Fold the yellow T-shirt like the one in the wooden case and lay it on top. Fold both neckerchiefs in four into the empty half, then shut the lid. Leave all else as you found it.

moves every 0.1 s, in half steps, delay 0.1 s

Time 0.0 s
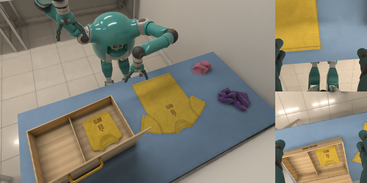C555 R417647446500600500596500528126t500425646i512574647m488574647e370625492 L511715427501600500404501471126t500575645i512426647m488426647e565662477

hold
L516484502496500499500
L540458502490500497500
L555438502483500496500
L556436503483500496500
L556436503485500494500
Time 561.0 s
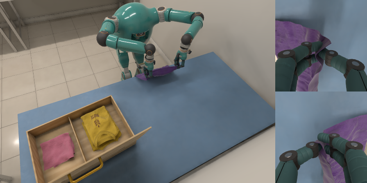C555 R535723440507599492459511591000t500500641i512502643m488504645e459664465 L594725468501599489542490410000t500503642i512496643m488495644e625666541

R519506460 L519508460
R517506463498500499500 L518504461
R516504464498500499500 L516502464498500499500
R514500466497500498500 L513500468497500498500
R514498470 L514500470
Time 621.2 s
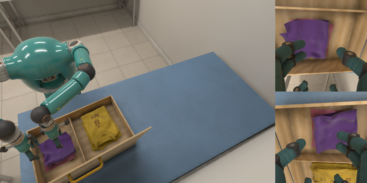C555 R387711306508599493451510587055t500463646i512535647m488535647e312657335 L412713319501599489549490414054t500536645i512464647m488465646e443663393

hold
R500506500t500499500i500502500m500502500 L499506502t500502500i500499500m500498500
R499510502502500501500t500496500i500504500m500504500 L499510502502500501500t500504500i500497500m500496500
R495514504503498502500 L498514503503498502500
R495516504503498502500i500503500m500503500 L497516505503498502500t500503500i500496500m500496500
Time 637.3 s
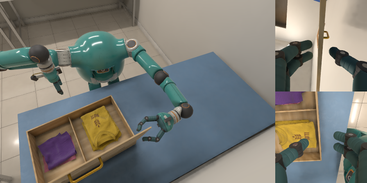C555 R408675377500600501451500587044t500469646i512530647m488530647e342648392 L514667312413500451548522415026t500522645i512478646m488478646e548690410

Lt500496499i500503499m500503499
Lt500499501i500501501m500502501
Lt500497500i500502500m500503500
Lt500490497i500508498m500508498
Lt500499500i500501500m500502500
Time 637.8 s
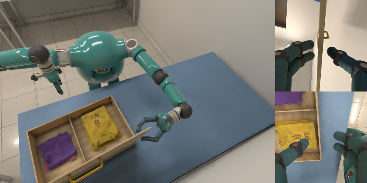C555 R408675377500600500451500587044t500469646i512530647m488530647e342648392 L514667312413500451548522415017t500517644i512481646m488483646e548690410

Lt500501501i500502501m500501501
Lt500502501i500499501m500499501
Lt500496499i500503499m500503499
Lt500501501i500501500m500499500
Lm500499500
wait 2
L497498505
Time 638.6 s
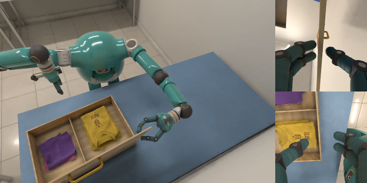C555 R408675377500600500451500587044t500469646i512530647m488530647e342648392 L514667312413500451548522415016t500517646i512483646m488483646e548690410

L493498510497500498500
L491496513493500495500e520510517
L487496518491500496500
L485494524491500496500
L482494529489500495500
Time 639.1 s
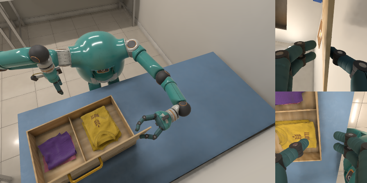C555 R408675377500600501451500587044t500469646i512530647m488530647e342648392 L512666316413500451549516414018t500519646i512483646m488483646e553694414

L481494530487500493500t500498499
L480496535486500492500
L479498537485500490500
L477498540484500491500t500497499
L477498543484502491500e525516530
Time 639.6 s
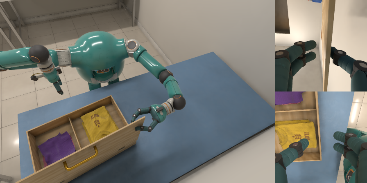C555 R408675377500600501451500587044t500469646i512530647m488530647e342648392 L507665325413500450550502413018t500519646i512483646m488483646e560700421

L477502543483502490500e525512530
L476504544483500490500
L473506547483500490500
L473508547483500490500
L475510546483500490500
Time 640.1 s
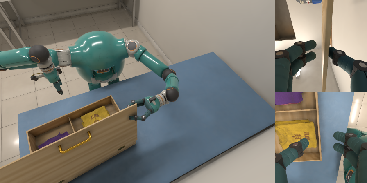C555 R408675377500600501451500587044t500469646i512530647m488530647e342648392 L500666337413500450549483414016t500517645i512483646m488483646e567704429

L474512543484500491500
L475514541484500491500t500501500e516512526
L478514538484502491500e516510526
L480516535486502492500
R500500500 L481516533487500493500
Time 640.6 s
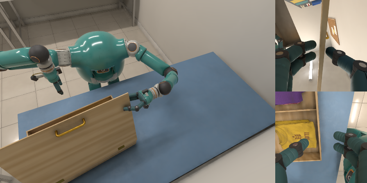C555 R408675377500600501451500587044t500469646i512530647m488530647e342648392 L493670349413500451547466418017t500517645i512483646m488483646e571708437

L483514530489500492500
L486514527492500494500m500501500
L488512521492500497500
L491512516495500497500
L493508513495500497500m500502500
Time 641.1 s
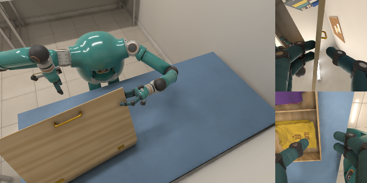C555 R408675377500600500451500587044t500469646i512530647m488530647e342648392 L489674356413500450545457422018t500518645i512483646m488482647e573711441

hold
Lm500503500
hold
Li500501500
L500500500
L497504505498500499500m500504498
